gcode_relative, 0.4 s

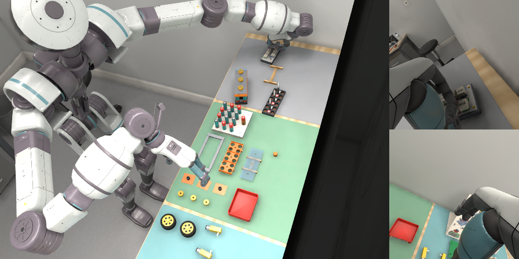R 627 -123 407, 0 0 -100, 100 0 0, 119, tips 21 -14 152, 30 130 154, 6 130 155. L 487 844 30, -7 0 -100, 98 20 -7, 0, tips 24 -50 131, 28 -63 133, 9 -54 85. Base. Camera 1128 -562 1558, -40 42 -82, 83 54 -14

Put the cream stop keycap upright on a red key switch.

T2 G91 G1 X0.1 Y-0.1 Z14.3
T2 M100 (middle) 0.3 0.0 -3.9
